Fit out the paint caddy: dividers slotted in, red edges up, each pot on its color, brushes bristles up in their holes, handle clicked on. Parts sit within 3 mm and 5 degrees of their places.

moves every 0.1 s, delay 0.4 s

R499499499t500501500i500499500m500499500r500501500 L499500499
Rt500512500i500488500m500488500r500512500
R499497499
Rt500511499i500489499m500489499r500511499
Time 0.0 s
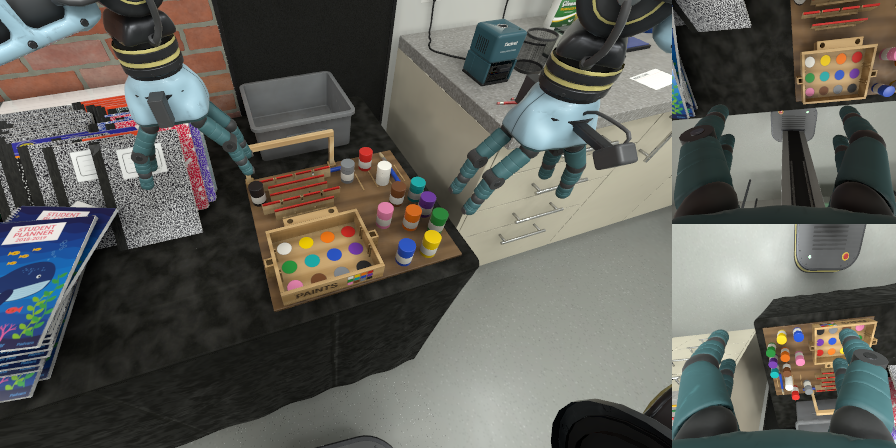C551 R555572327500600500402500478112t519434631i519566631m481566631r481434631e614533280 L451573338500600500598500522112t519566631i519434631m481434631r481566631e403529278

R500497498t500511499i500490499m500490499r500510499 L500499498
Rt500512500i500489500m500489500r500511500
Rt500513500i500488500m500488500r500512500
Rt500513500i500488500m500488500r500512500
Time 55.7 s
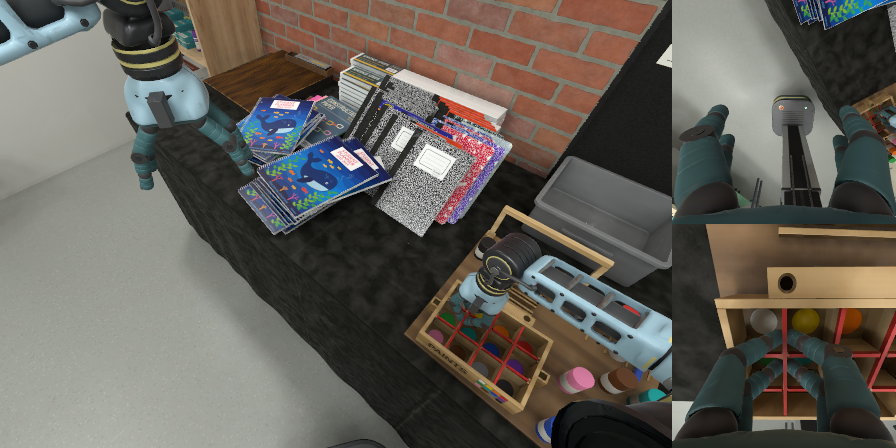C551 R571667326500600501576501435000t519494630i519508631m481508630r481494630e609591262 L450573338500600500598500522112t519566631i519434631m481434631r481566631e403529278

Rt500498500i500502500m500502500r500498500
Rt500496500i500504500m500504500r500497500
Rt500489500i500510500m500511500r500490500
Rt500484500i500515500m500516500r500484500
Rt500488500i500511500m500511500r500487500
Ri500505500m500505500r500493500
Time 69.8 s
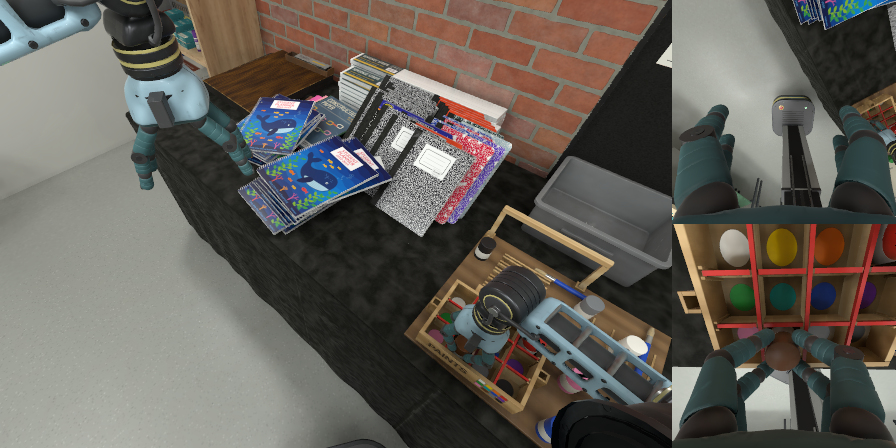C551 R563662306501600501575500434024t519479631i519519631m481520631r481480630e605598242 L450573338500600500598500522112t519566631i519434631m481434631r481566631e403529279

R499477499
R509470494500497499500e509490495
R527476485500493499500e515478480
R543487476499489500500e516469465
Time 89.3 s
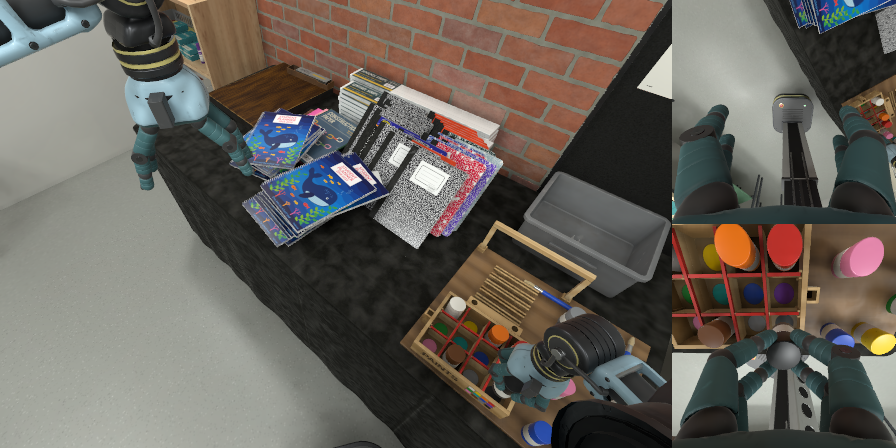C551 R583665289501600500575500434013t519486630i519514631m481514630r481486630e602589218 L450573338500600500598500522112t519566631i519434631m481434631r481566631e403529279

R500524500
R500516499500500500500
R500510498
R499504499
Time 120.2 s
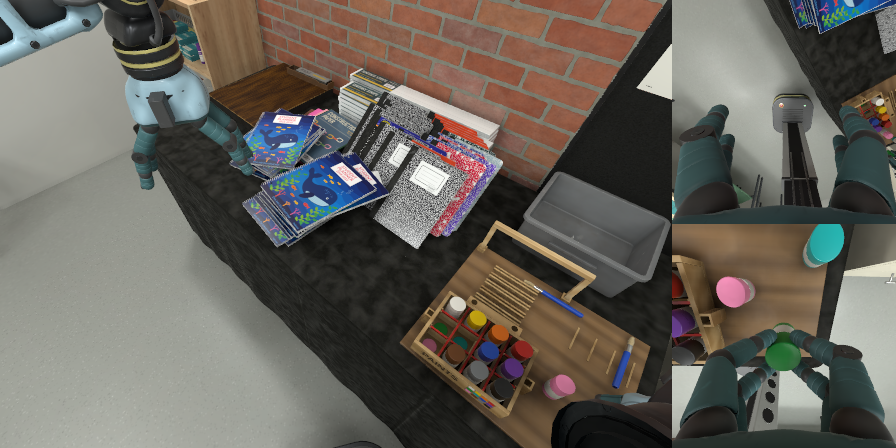C551 R615662274501600500575499434012t519486629i519513629m481514630r481485630e581596206 L450573338500600500598500522112t519566631i519434631m481434631r481566631e404529279

R452496546e525509538
R452497546e534503544
R452499546e537500551
R452499545e534498558
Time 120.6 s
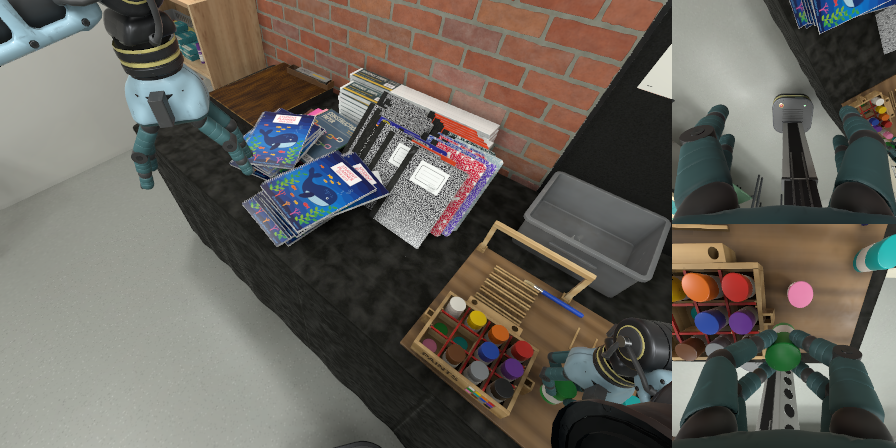C551 R598658290501600500575499434012t519486629i519513629m481514629r481485629e585602215 L450572338500600500598500522112t519566631i519434631m481434631r481566631e403529279

R452501545e526498563
R453504544e510504563
R457513541e499506558
R463521535e489510546
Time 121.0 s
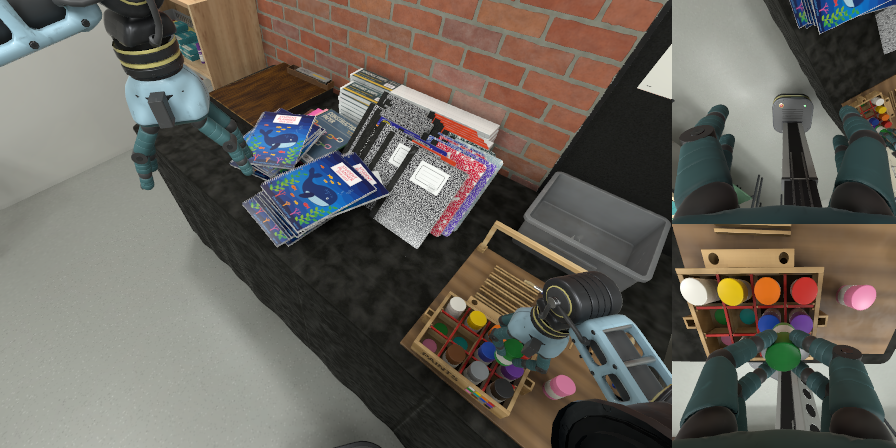C551 R581658307501600500575499434012t519486629i519513629m481514629r481485629e597603232 L450573338500600500598500522112t519566631i519434631m481434631r481566631e403529279

R476518522e489507529
R487509510
hold
hold
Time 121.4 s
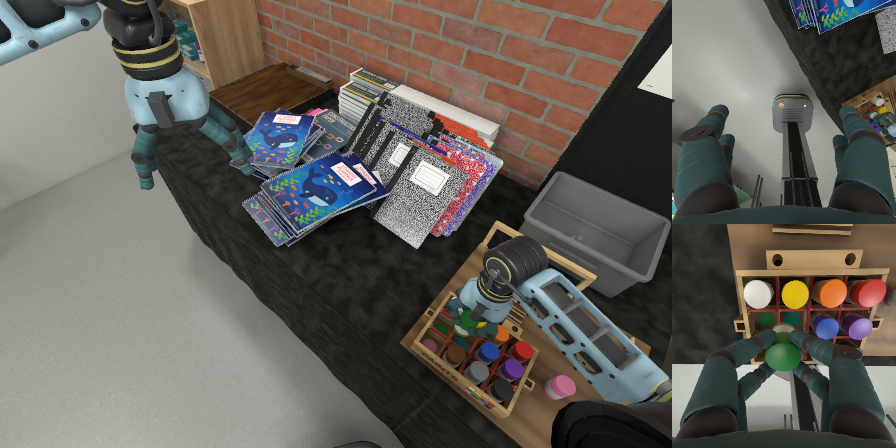C551 R565662322501600499575498434012t519486629i519513629m481514629r481485629e598604253 L451573338500600500598500522112t519566631i519434631m481434631r481566631e403529278

hold
R500514499
R500527499501500500500
R500531499
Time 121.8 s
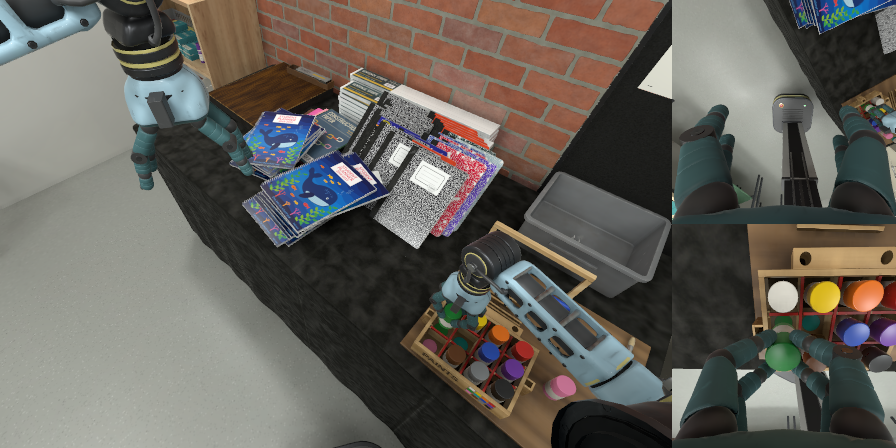C551 R562665324501600500575499434012t519486629i519513629m481514629r481485629e596605256 L451572338500600500598500522112t519566631i519434631m481434631r481566631e403529278

R500525499
R500517499
R500510499
hold
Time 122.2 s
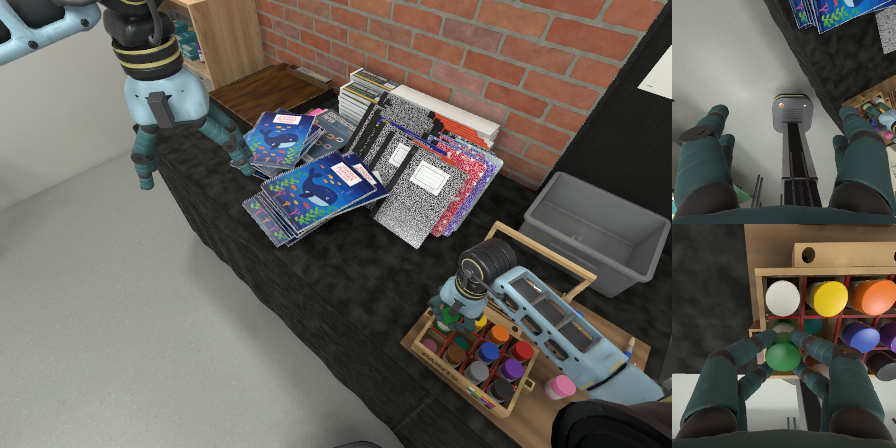C551 R562672324500600500575500434012t519486629i519513629m481514629r481485629e595606256 L451573338500600500598500522112t519566631i519434631m481434631r481566631e403529278

R499501499
hold
hold
Rt499509496i500484493m500483493r500516493
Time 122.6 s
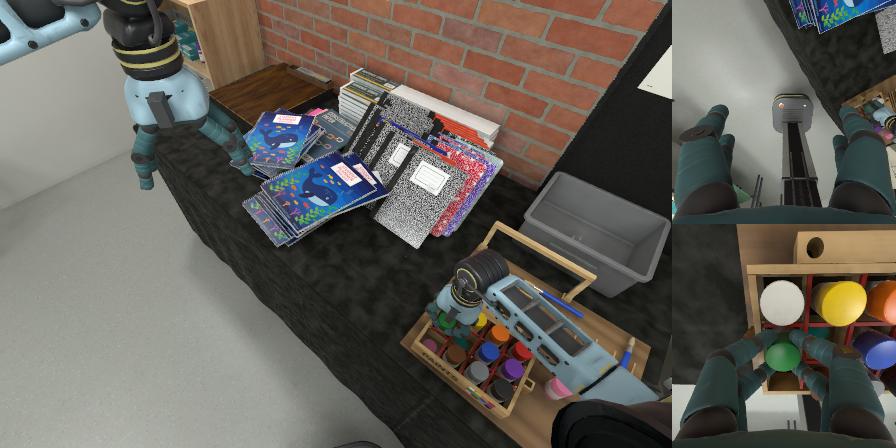C551 R562677325500600501575500434012t519486629i519513629m481514629r481485629e594607256 L451573338500600500598500522112t519566631i519434631m481434631r481566631e403529278

Rt499502499i500494497m500493497r500507497
Rt499494501i500506501m500505501r500496501
Rt500492502i500510502m500509502r500492502
Rt500492502i500511502m500510502r500491502
R500500499t500495501i500508501m500507501
Rt500498500i500503500m500503500r500498500
Rr500498500
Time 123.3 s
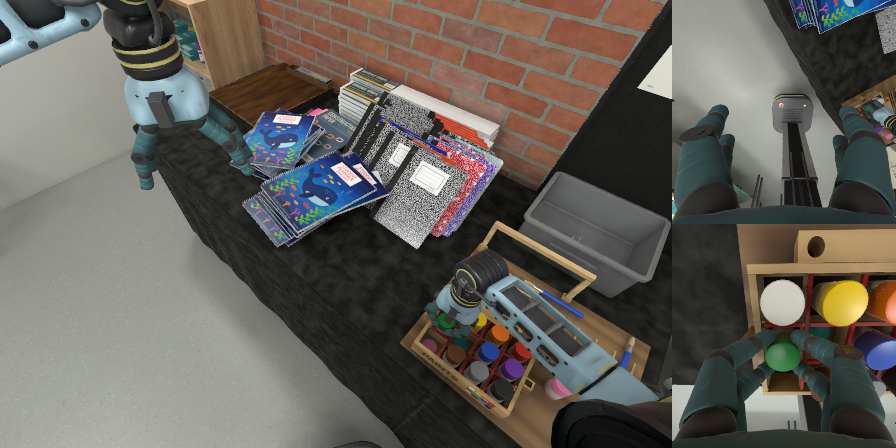C551 R562677325500600501575500434021t519480630i519518630m481518630r481482630e594607256 L451573338500600500598500522112t519566631i519434631m481434631r481566631e403529278

R499491499i500499500m500499500
R499475499e504498500
R511469493e512492493
R531476483e521484481
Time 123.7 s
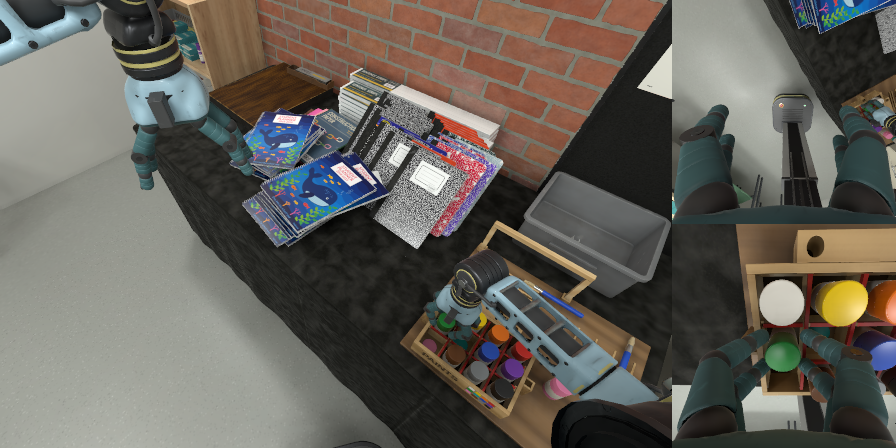C551 R562677325500600501575500434032t519477631i519524631m481524631r481477631e594607256 L451573338500600500598500522112t519566631i519434631m481434631r481566631e403529279

R548487474r500501500e527477471
R557495470e527473466
R559498469e523473465
R559499469e518474466
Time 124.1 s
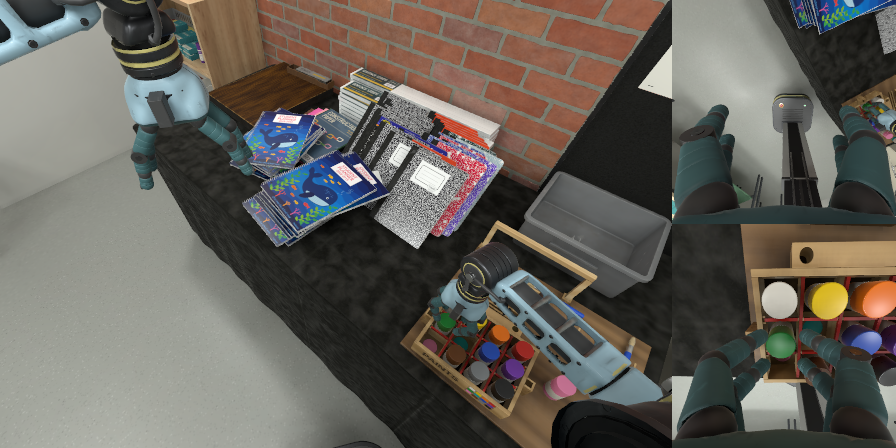C551 R566669322500600501575500434032t519476631i519524631m481523631r481476631e599604252 L451573338500600500598500522112t519566631i519434631m481434631r481566631e404529278

R558499468e513476467
R558499468e509478469
R559500468e505480471
R559500468e503482474
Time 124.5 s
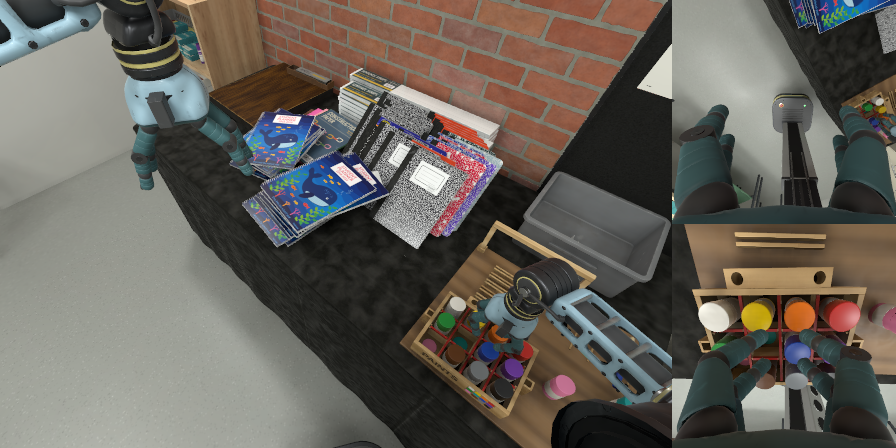C551 R587668312500600501575501434032t519476631i519524631m481523631r481477631e607595240 L450573338500600500598500522112t519566631i519434631m481434631r481566631e403529279

R559500468e496491476
R559499469e490500479
R558499468e486507483
R558500468e490505489
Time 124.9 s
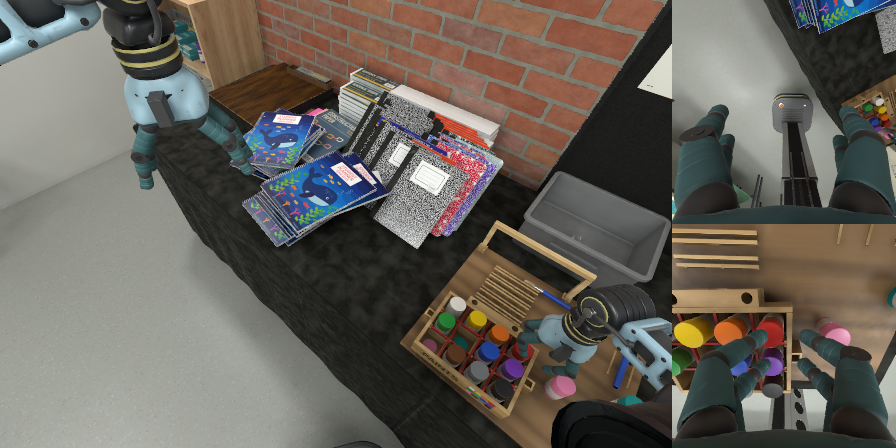C551 R608668301499600501575501434032t519476631i519524631m481523631r481477631e609587228 L450572338500600500598500522112t519566631i519434631m481434631r481566631e403529279

R556505469e496502496
R552513471
R540516477
R522511487499500499500
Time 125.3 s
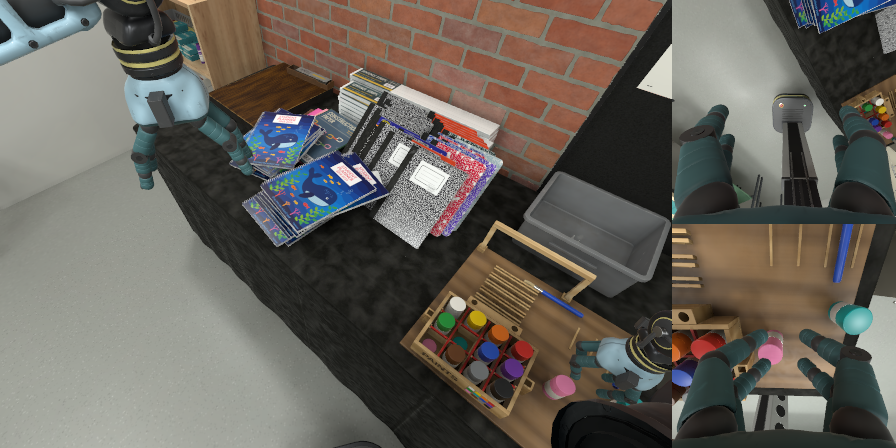C551 R629668290500600501575501434032t519476631i519524631m481523631r481477631e605587221 L450573338500600500598500522112t519566631i519434631m481434631r481566631e403529279

hold
R500500498
hold
hold
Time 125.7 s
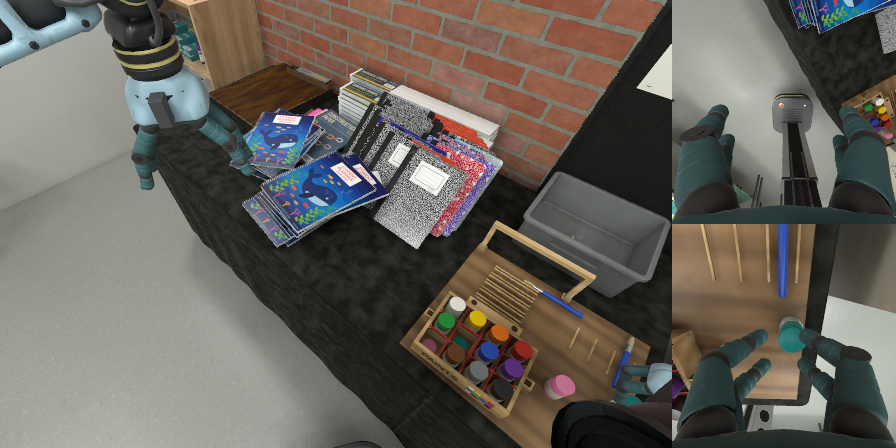C551 R644672282500600501575501434032t519476631i519524631m481523631r481477631e606588222 L450573338500600500598500522112t519566631i519434631m481434631r481566631e403529279

R500511499t500511500i500489500m500489500r500511500
R501521499t500504499i500494498m500493498r500506498
R501520499t500503500i500496500m500496500r500504500
R500511499t500501500m500499500r500502500
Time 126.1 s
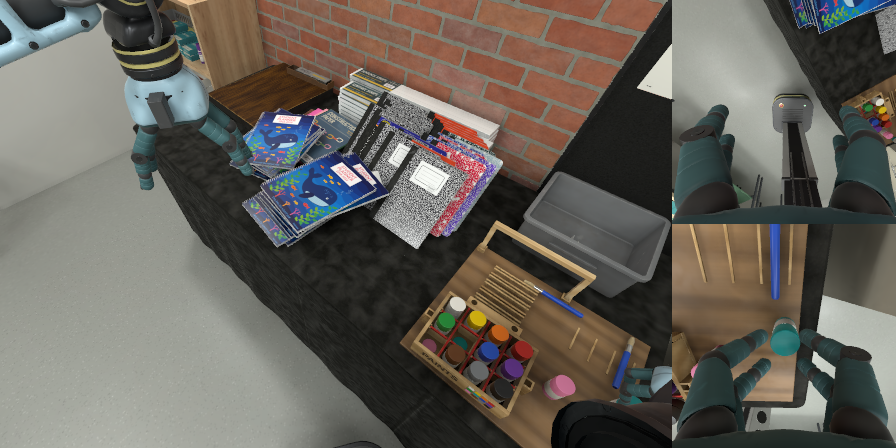C551 R645672282500600500575500434032t519476631i519524631m481523631r481477631e606588223 L450573338500600500598500522112t519566631i519434631m481434631r481566631e403529279

Rt500508498i500491497m500491497r500509497
R499498499t500512496i500483494m500483493r500517494
R498486499i500483493m500483493
R495472501e500493489
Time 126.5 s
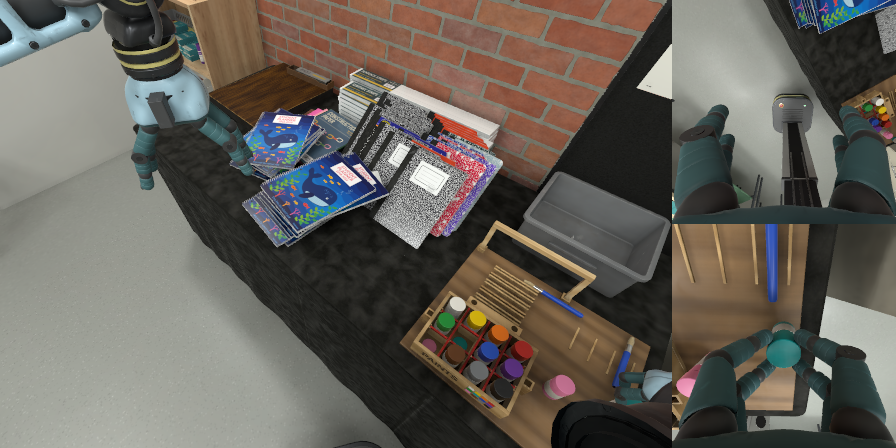C551 R645678282500600500575500434021t519481631i519518631m481517631r481483631e606590225 L450573338500600500598500522112t519566631i519434631m481434631r481566631e403529279

R483460507i500485494e493499485
R470456512t499510496i500483493m500483493r500516493e490503485
R457460518t499512495i500481491m500481491r500519491e485512491
R450469522t499513494i500479490m500479490r500521490e487513497
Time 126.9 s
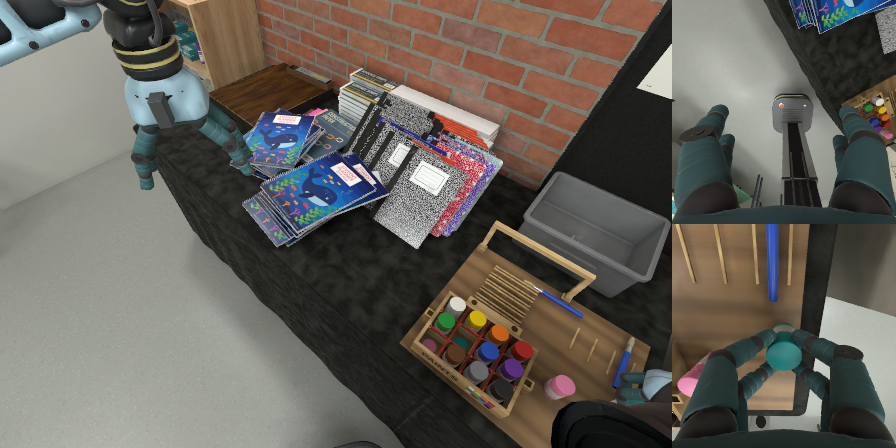C551 R645674282500600500575500434015t519485630i519515630m481514630r481486630e606588223 L450573338500600500598500522112t519566631i519434631m481434631r481566631e403529279

R445478525e491513503
R443484526e495510507
R442488526e497511511
R441490527e503507515
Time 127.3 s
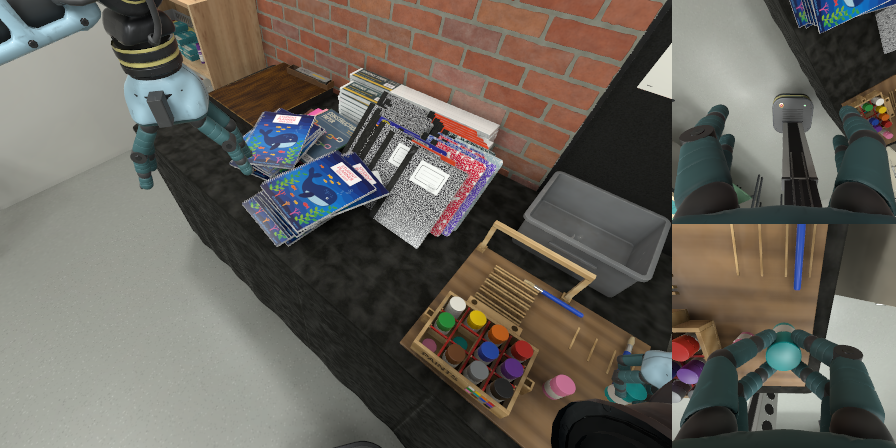C551 R632661288501600500575499434013t519485630i519515630m481513630r481486630e601591219 L450572338500600500598500522112t519566631i519434631m481434631r481566631e403529279

R441493527e505507520
R440494527
R441496526
R440498526
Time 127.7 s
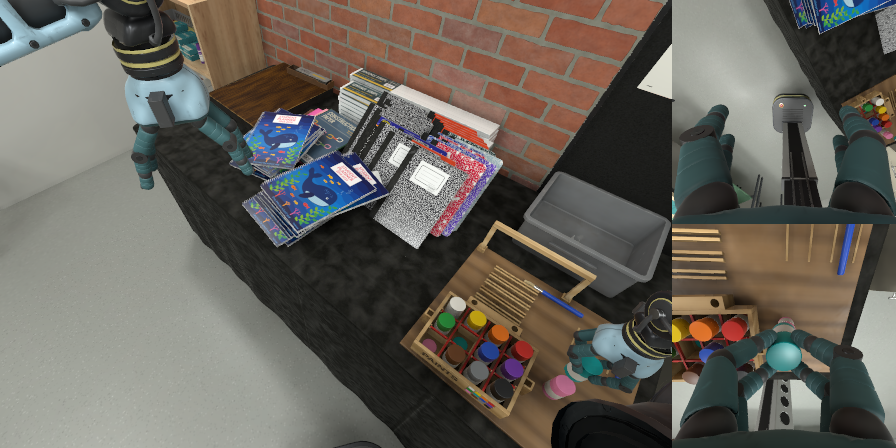C551 R612656298501600500575499434013t519486630i519515630m481513630r481487630e600594222 L450573338500600500598500522112t519566631i519434631m481434631r481566631e403529279

R440500527
R442505526e499513540
R453519521e497511534
R467531514
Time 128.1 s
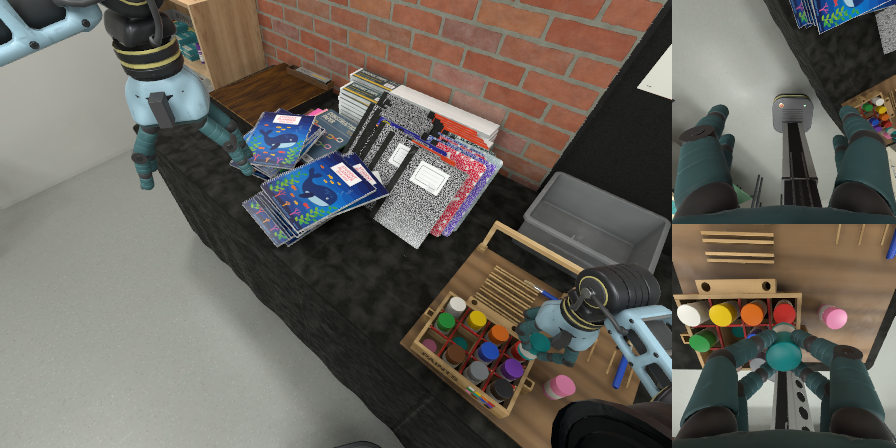C551 R591655307501600500575499434013t519486630i519515630m481513630r481487630e601598231 L450573338500600500598500522112t519566631i519434631m481434631r481566631e403529279

R481527507
R491514503
R497504500
Rt499510497i500483493m500483493r500517492
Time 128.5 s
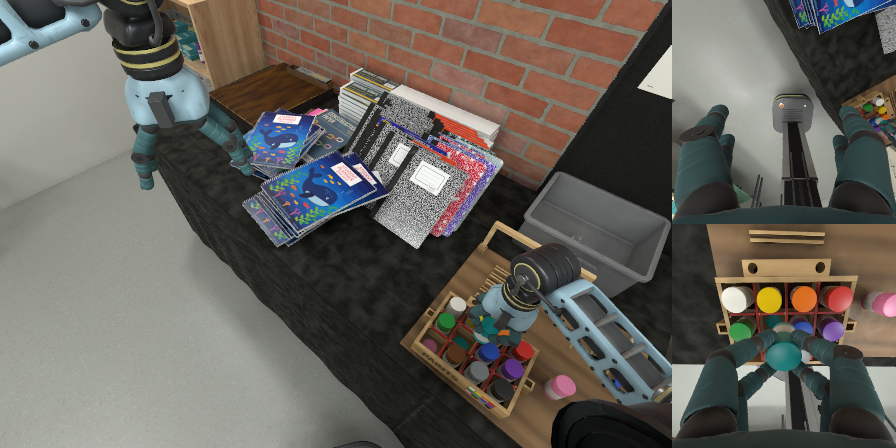C551 R574661315501600499575499434013t519486630i519515630m481513630r481487630e600602243 L451573338500600500598500522112t519566631i519434631m481434631r481566631e403529278

Rt499507498i500486495m500486495r500514494
R499502499m500486494
R499514499
R499526499499500500500
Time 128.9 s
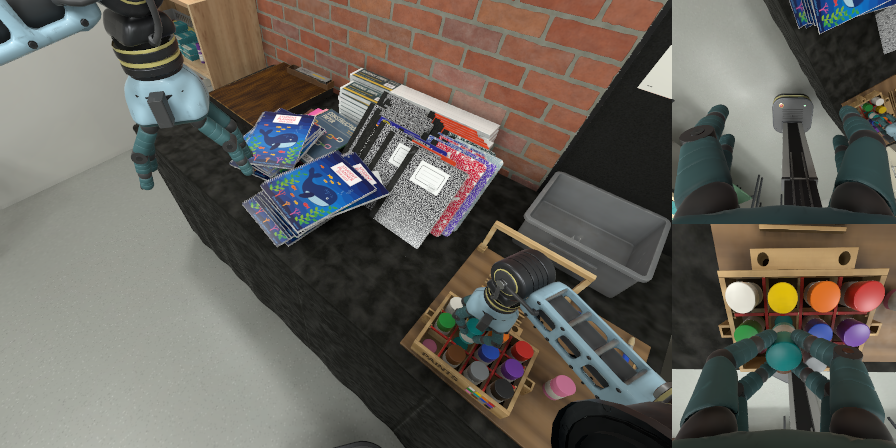C551 R572665316500600500575500434013t519485630i519515630m481514630r481486630e599604245 L451572338500600500598500522112t519566631i519434631m481434631r481566631e403529278

R500530499t499509496i500484493m500484493r500515493
R500525499t499511496i500482492m500482492r500517492
R499517499t500512495i500480490m500480490r500520490
R499510499t500513495i500479490m500479490r500521490
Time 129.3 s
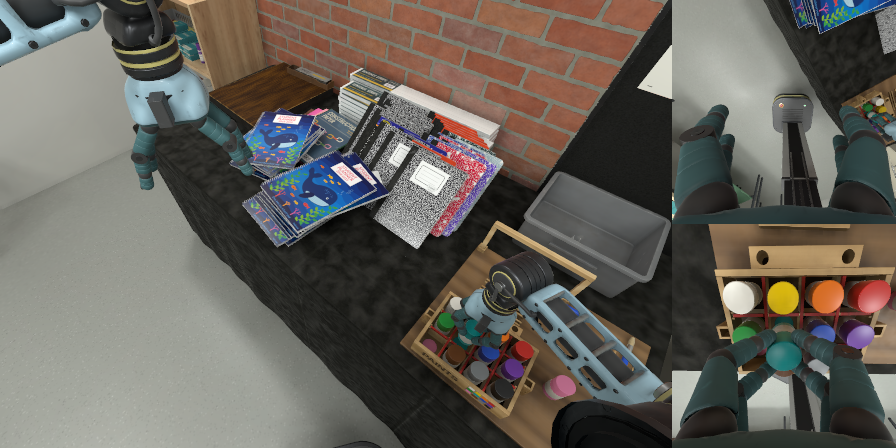C551 R572669316500600500575499434014t519485630i519515630m481514630r481486630e598604245 L451573338500600500598500522112t519566631i519434631m481434631r481566631e403529278

R499505499
Rt499507497i500486494m500486494r500514494
Rt499508497i500485493m500485493r500515493
Rt499509496i501482492m501483492r501518492
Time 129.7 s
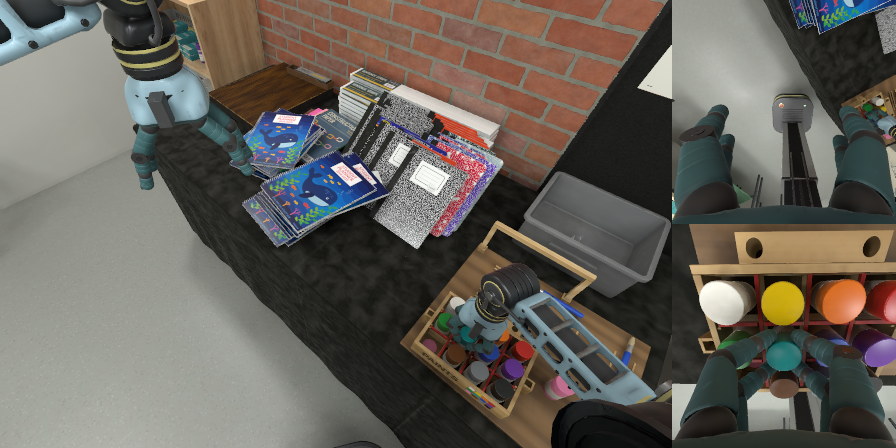C551 R572677316500600499575499434013t519485630i519515630m481513630r481486630e596606246 L451573338500600500598500522112t519566631i519434631m481434631r481566631e403529278

R500500499t499511496i501480491m501481491r501520491
Rt499509497i500484493m500484493r500516493
Rt500503499i500495498m500495498r500506498
Rt500499500i500501500m500501500r500499500
Rt500497500i500503500m500503500r500497500
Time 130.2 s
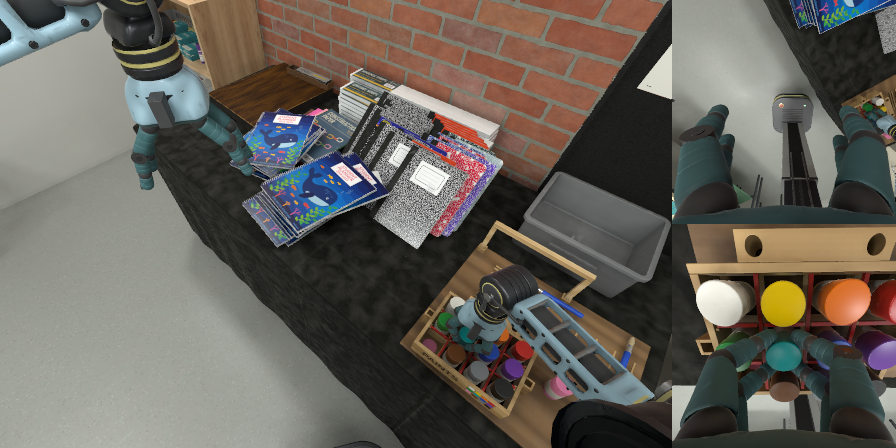C551 R572677316500600499575499434015t519485630i519516630m481514630r481486630e597606246 L451573338500600500598500522112t519566631i519434631m481434631r481566631e403529279

Rt500495500i500505500m500505500r500495500
Rt499493500i500507500m500508500r500492500
R500500499t499492501i500507501m500509501r500491501
Rt499496501i500504501m500505501r500495501
R500497499t500499501i500501501
R500485499e500500498
R502474498
